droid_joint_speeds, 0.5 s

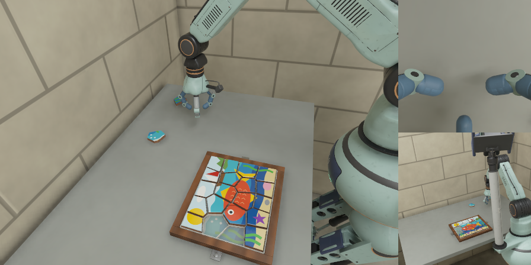R joints 9 40 90 4 42 -62, 531 -86 45, 1 2 -100, 64 77 2, 49, tips 0 -32 132, 28 16 133, -28 16 133. Torso joints 276. Base. Camera 239 625 580, 29 -71 -64, -94 -34 -5

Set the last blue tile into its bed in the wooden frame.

[0.21, 0.64, -1.25, 0.03, 0.63, -0.76, 0.66, 0.000, 0.000, 0.000, 0.000, 0.000, 0.000, 0.000, 0.000, 0.000, 0.000, 0.000, 0.000, 0.000]
